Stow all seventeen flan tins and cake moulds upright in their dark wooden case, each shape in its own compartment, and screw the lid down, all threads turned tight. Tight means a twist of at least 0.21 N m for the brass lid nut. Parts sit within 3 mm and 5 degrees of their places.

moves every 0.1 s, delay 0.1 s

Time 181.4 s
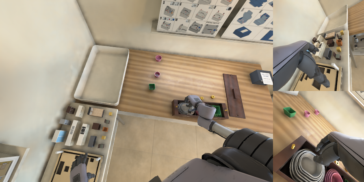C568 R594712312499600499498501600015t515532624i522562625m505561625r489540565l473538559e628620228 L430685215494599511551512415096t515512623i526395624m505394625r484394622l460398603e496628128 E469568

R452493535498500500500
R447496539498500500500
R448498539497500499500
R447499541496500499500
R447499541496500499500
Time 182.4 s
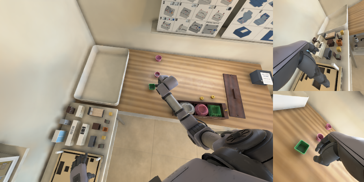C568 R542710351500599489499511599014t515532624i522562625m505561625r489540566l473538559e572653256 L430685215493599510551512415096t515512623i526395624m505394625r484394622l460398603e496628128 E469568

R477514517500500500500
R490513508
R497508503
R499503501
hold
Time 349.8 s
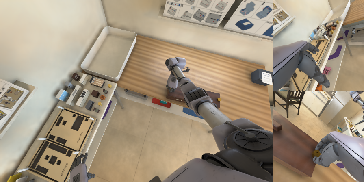C568 R574707339500600500472500404019t514529624i522565625m505562624r489540564l473538558e576630290 L436680211494599511551512415096t515512623i526395624m505394625r484394622l460398603e502624124 E469568

R501500499500553501500t503513496i499493498m500496498r500500497l500500498
R501500499500557501500t504515496i499492498m500495499l500500498
R501500498500557501500t504517495i499491497m500494498r500500497l500500498
R501500498500557501500l500501498
R501500498500558501500t504519494i499489497m500493498r500501497l500501498
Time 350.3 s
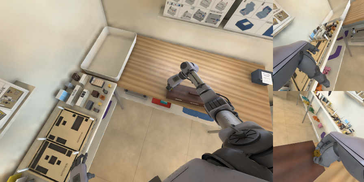C568 R574708339501600500406501467018t514530624i522565625m505561624r489540560l473538554e600631278 L436680211494599511551512415096t515512623i526395624m505394625r484394622l460398603e502623123 E469568

R500500498501557501500l500501498
R500500498501554501500
R499500498501550501500r500501498l500501498
R499500498501548501500
R498500498501546501500
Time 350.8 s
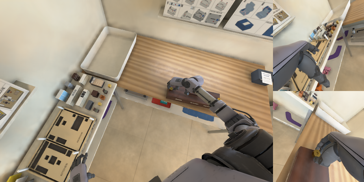C568 R574708339501600499420501560018t514530624i522565625m505561625r488542556l472540551e619628257 L436680211494599511551512415096t515512623i526395624m505394625r484394622l460398603e502624123 E469568

R498500498501545501500
R498500499501546500500
R497500499501550500500
R497500499501555499500
R497500500501557499500
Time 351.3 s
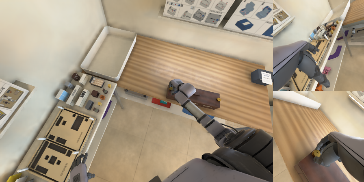C568 R574708338499600499493501600018t513530624i522565625m505561625r488542556l472540551e609639242 L436680211493599511551512415096t515512623i526395624m505394625r484394622l460398603e502623124 E469568

R497500500501559499500t506519494r500501500
R498500501500557499500
R498500501500556499500
R498499502500557499500
R498499502500558499500
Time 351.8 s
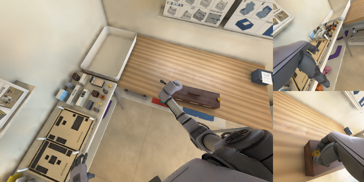C568 R574708338499600500589501546018t515530624i522564625m505560625r488543556l472540551e579648249 L436680210493599510551512415096t515512623i526395624m505394625r484394622l460398603e502623124 E469568

R498499502499557500500
R499499502499557500500
R499499502499555499500
R500499502499550499500
R500499502499534499500
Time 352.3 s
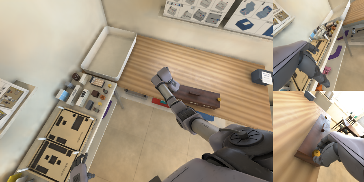C568 R574708338499600500591501458018t515530624i522565625m505561625r488543556l472540551e567644268 L436680211493599511551512415096t515512623i526395624m505394625r484394622l460398603e502623124 E469568

hold
R501499502500503500500
hold
Rt503517495i499490497m500496498
R501499502500497500500t501507498i500496499m500498499
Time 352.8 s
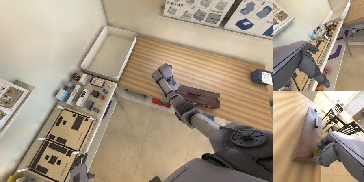C568 R574708338499600500580500440018t515530624i522565625m505561625r488543556l472540551e566640276 L436680210493599511551512415096t515512623i526395624m505394625r484394622l460398603e502623124 E469568

R501499502500494500500t500499500i500501500m500501500
R501499502501485500500
R501499502501473500500
R501499501500460500500t501499500i500501500m500500499
R500499501500449500500t500498500i500502500m500501500
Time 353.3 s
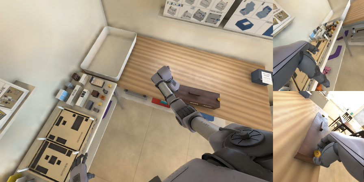C568 R574707338499600500594501465022t515528624i522567625m505563625r488543556l472540551e567643271 L436680210494599510551512415096t515512623i526395624m505394625r484394622l460398603e502624124 E469568

R500498500501444500500t500494500i501506500m500507500r500499502l500499502
R500498500501444500500i500505500m500508500r500499505l500499504
R500499500501442500500t500497500i500502500m500507500r500499505l500498506
R501500499501442500500m500502500r500499506l500499505
R501500499501444500500r500499505l500499504
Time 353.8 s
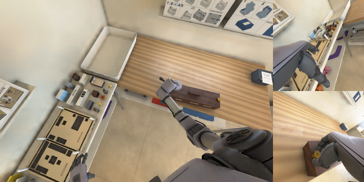C568 R574707339500600499579500561035t515522624i523572625m505572625r488542561l473538556e580648249 L436680210494599511551512415096t515512623i526395624m505394625r484394622l460398603e502624124 E469568

R500500500501443501500r500499504l500500503
R500500500500444501500
R501500500500443501500
R501500500500445502500
R501500500500448502500
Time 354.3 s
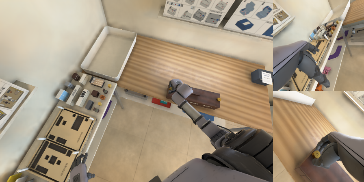C568 R574707339501600500488500599034t515522624i523571625m505571625r489540565l473538559e604641240 L436680211494599511551512415096t515512623i526395624m505394625r484394622l460398603e502623123 E469568

R501499501500461502500
R500499501500482502500
R500500499499496501500
hold
hold
